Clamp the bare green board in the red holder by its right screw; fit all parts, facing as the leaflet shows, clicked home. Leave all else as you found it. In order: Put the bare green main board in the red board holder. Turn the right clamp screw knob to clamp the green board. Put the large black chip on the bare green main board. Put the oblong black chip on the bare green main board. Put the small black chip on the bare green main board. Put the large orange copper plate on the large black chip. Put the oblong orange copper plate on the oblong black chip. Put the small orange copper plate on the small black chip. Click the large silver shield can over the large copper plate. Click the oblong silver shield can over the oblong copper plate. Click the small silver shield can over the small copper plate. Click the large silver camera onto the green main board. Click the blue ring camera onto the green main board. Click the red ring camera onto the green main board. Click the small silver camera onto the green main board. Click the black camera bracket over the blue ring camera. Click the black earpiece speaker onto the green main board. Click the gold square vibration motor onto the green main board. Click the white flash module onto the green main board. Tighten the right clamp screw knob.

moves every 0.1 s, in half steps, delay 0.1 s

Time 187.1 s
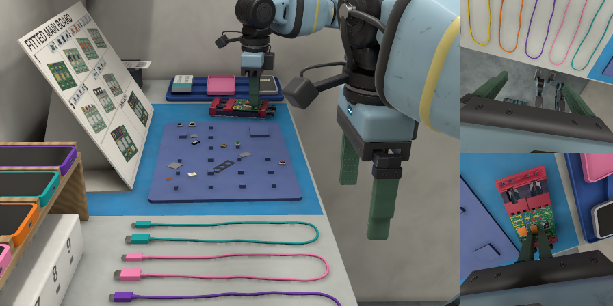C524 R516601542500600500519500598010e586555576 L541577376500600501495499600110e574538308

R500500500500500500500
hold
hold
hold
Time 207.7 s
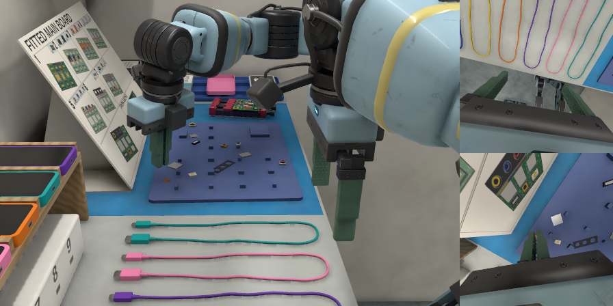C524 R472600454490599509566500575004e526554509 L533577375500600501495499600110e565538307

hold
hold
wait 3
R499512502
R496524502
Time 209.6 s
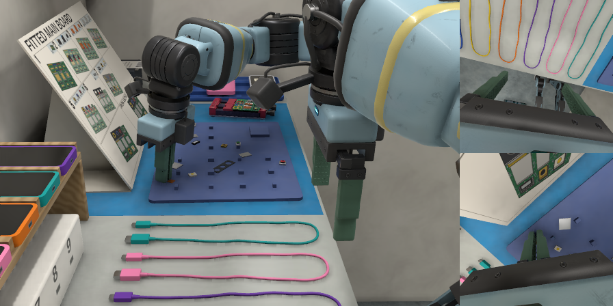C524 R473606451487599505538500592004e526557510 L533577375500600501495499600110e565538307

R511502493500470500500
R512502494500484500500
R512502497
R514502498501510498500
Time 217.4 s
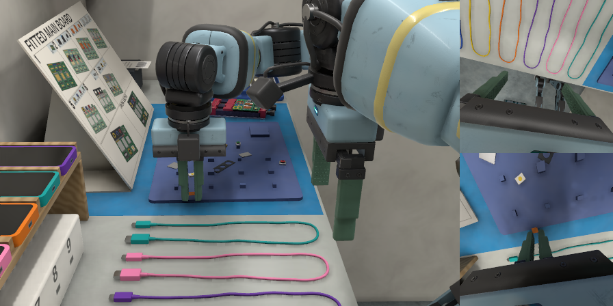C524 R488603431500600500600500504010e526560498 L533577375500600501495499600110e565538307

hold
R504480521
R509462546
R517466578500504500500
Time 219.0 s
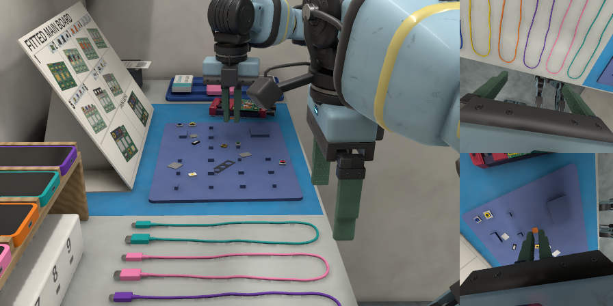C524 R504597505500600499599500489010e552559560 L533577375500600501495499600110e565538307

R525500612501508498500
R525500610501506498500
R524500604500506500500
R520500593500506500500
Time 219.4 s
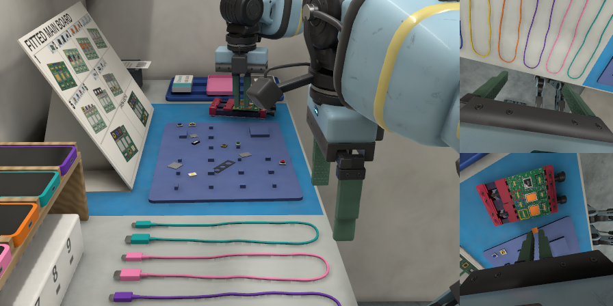C524 R509597529500600500599500484010e569558572 L533577375500600501495499600110e565538307

R518504581500506500500
R512510558
R510516539
R503512518
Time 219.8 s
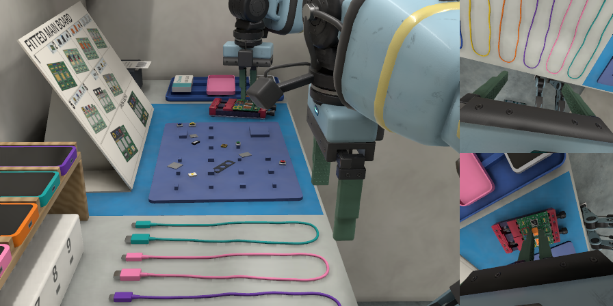C524 R513598544500600499598500481010e581557577 L533577375500600501495499600110e565538307

R501504506
hold
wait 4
R500502500
R500504500
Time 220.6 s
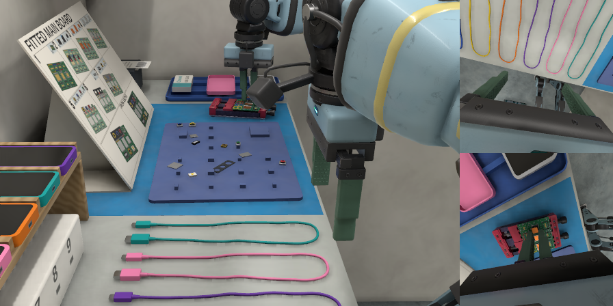C524 R513599546500600500598500481010e583557578 L533577375500600501495499600110e565538307

R500506500
R500506500
R500506500
hold
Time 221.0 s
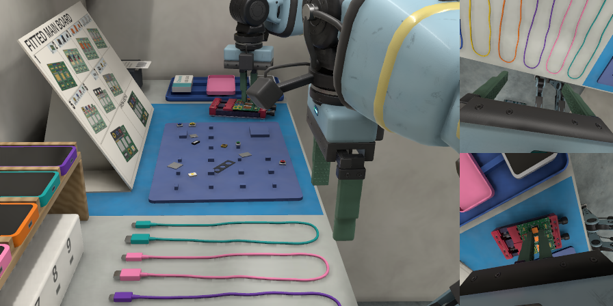C524 R513601546500600500598500481010e583557578 L533577375500600501495499600110e565538307

hold
hold
R500500500
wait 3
R500502500500500500505
hold
hold
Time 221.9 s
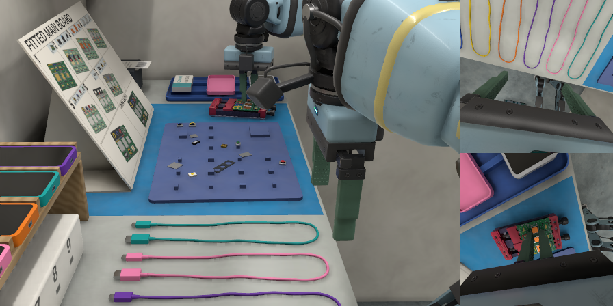C524 R513601546500600500598500481015e583557578 L533577375500600501495499600110e565538307

hold
R500498500500500500508
R500490500
R500480500
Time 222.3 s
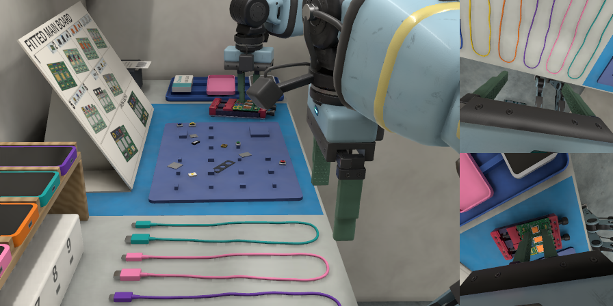C524 R513601546500600500598500481023e583557578 L533577375500600501495499600110e565538307

R500484500
R500494500
hold
hold
hold
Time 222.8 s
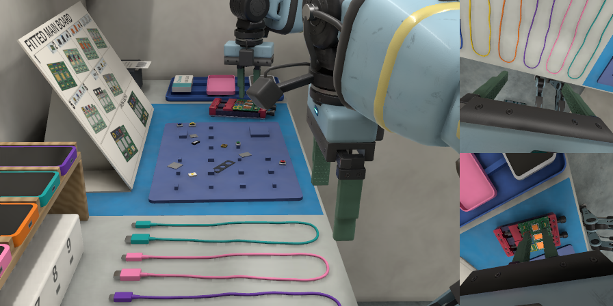C524 R513598546500600500598500481023e583556578 L533577375500600501495499600110e565538307

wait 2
R503506510501502498491
R503512518
R503516515500502500500
R501514506
R500508500
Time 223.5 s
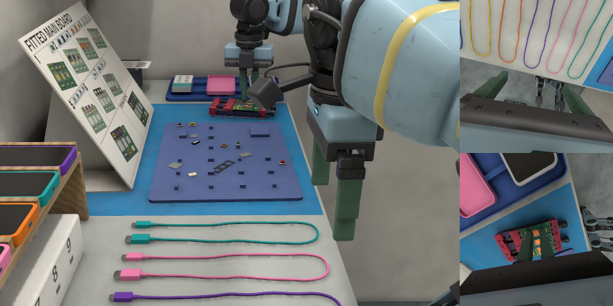C524 R514600549500600500598500480014e584557578 L533577375500600501495499600110e565538307

hold
hold
hold
R500500500500500500497
hold
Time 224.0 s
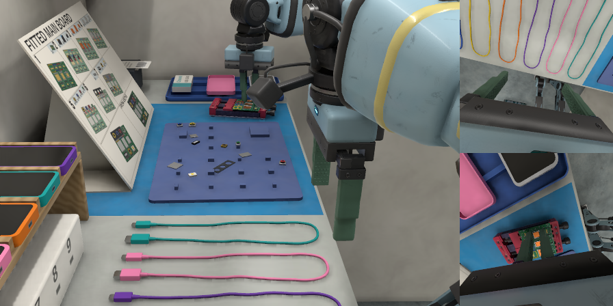C524 R514601549500600500598500479014e584557578 L533577375500600501495499600110e565538307

hold
hold
R500500500500498500500
R500500500500484500500
R500500500500470500500
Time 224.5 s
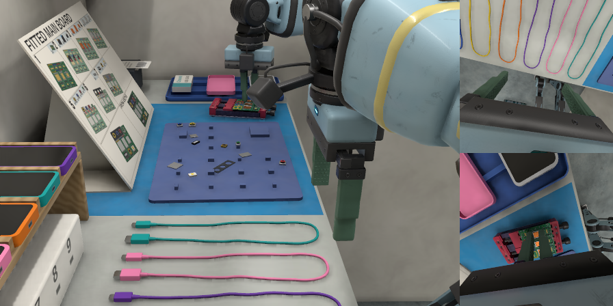C524 R514601549500600500598500480011e584557578 L533577375500600501495499600110e565538307

R500500500500462500500
R500500500500460500500
R500500500500462500500e502494501
R500500500498462499500
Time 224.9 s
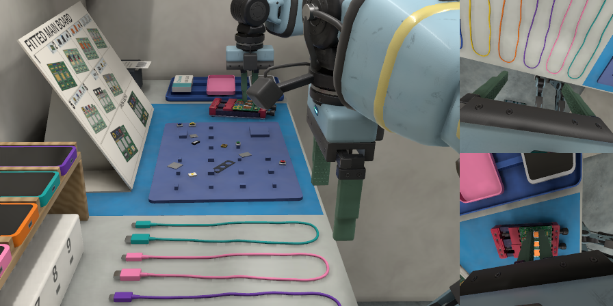C524 R514601549500600500600500506011e584557578 L533577375500600501495499600110e565538307

R500500500498462499500
R500500500500462500500
R500500500500460500500
R500500500500462500500
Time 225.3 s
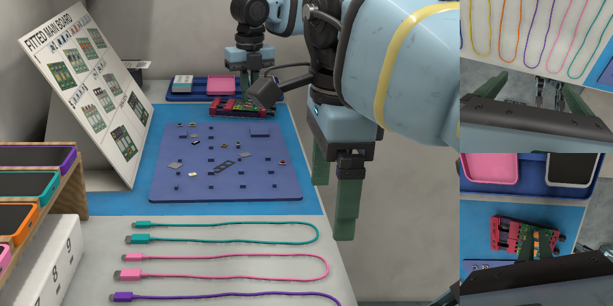C524 R514601549500600500594500534011e584556578 L533577375500600501495499600110e565538307

R500500500500474500500
R502500501500486500500
R502500501500508500500
R500500500500530500500
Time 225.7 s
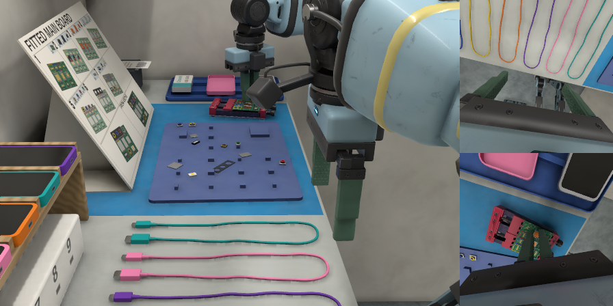C524 R514601549500600501585500552011e584556578 L533577375500600501495499600110e565538307

R500500500500538500500
R500500500500538500500
R500500500500540500500
R500500500500540500500
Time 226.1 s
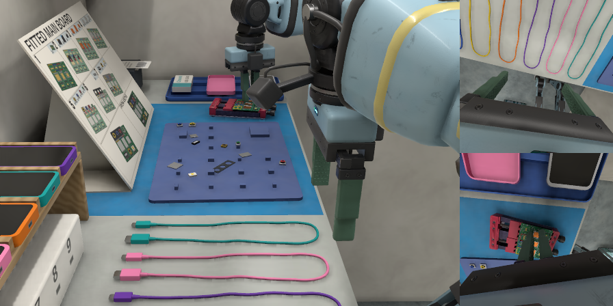C524 R514601549500600500594500534011e584556578 L533577375500600501495499600110e565538307

R500500500500538500500
R500500500502538501500
R500500500502538501500
R500500500500536500500
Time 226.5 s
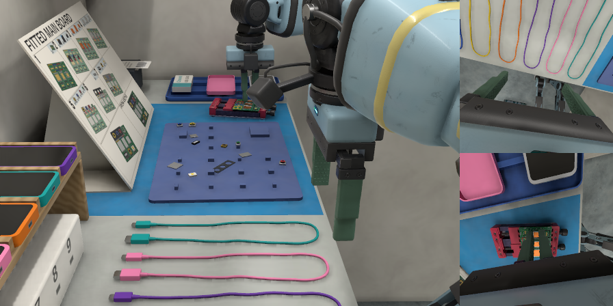C524 R514601549500600500600500501011e584557578 L533577375500600501495499600110e565538307

R500500500500522500500
R500500500500508500504
R500500500500500500500
R500498500500498500512
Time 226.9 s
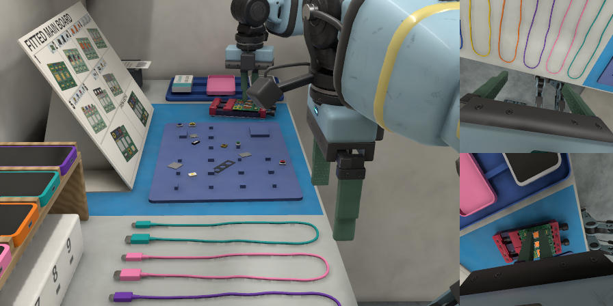C524 R514601549500600500599500484011e584557578 L533577375500600501495499600110e565538307

R500488500
R500480500
R500486500
R500494500
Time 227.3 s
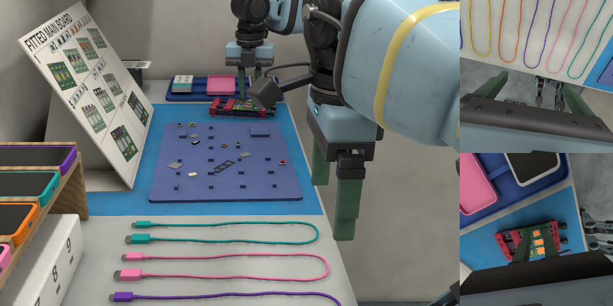C524 R514599549500600500599500484024e584556578 L533577375500600501495499600110e565538307

hold
hold
hold
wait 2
R487492472500486500500e479498494
